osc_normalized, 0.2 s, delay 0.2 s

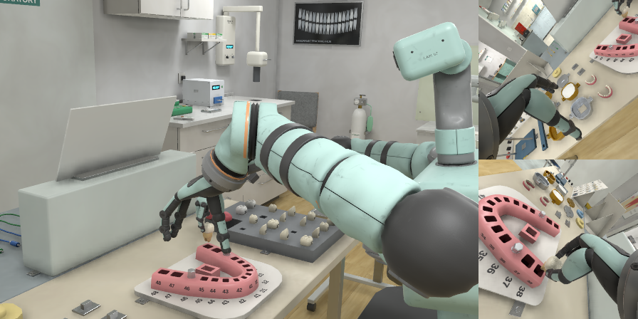R 615 -48 99, 0 0 -100, 21 98 0, 12, tips 12 22 104, 13 56 105, 5 38 53. L 348 371 267, 0 0 -100, -100 0 0, 81, tips 13 10 103, 18 -89 104, 3 -90 105. Base. Camera -63 947 556, 50 -84 -23, -86 -52 2

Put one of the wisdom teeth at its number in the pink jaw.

[-0.004, -0.002, -0.048, 0.000, 0.000, 0.000, 1.00, 0.000, 0.000, 0.000, 0.000, 0.000, 0.000, 0.000, 0.000, 0.000, 0.000, 0.000, 0.000, 0.000, 0.000, 0.000, -1.00, 0.000, 0.000, 0.000, 0.000, 0.000, 0.000, 0.000, 0.000, 0.000, 0.000, 0.000, 0.000]
